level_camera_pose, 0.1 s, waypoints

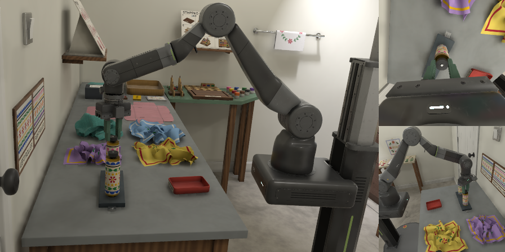R -229 428 1256, 0 100 0, 76 0 64, 29. Base. Camera 592, 2 28 96, 100 -8 0
R443607564500600500576500564029 B500500500

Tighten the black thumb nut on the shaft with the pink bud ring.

R443607564500600500600500497024 B500500501
